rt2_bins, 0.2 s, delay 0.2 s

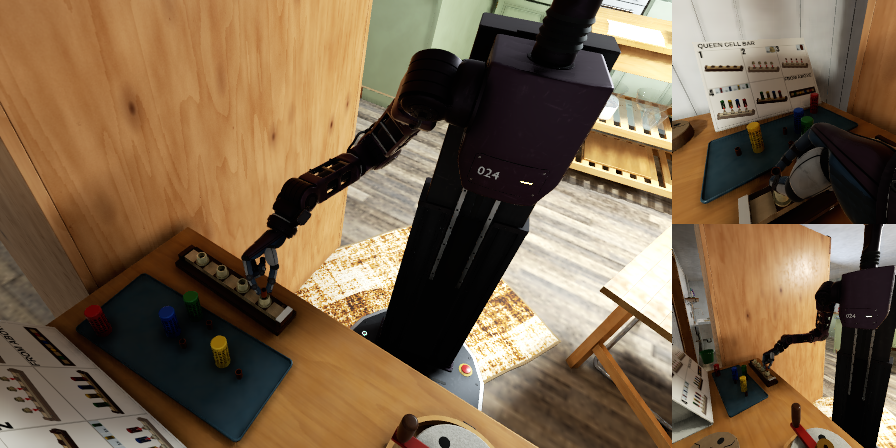R 313 -370 80, 58 40 -71, 56 -83 -1, 1, tips 13 29 104, 13 48 105, 5 37 55, -8 33 50, -18 33 45. Base. Camera 742 -117 739, -70 -19 -69, -34 94 8

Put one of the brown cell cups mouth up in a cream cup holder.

0 128 128 128 128 128 128 255 128 128 128 128 128 128 128 128 128 128 128 128 128 129 127 128 128 128
